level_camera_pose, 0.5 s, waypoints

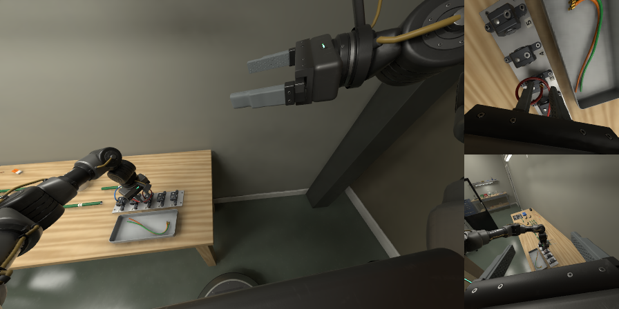R 27 103 266, -92 29 27, 26 -7 96, 110. L -436 701 373, 0 100 0, -51 0 -86, 30. Base. Head -9 47. Camera 1629, 0 73 69, 100 0 0
R507526316408529527526493596110 L391675343500600500449500414030 B500500500 E500500

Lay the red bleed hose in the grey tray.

L391663343500600500401500516030
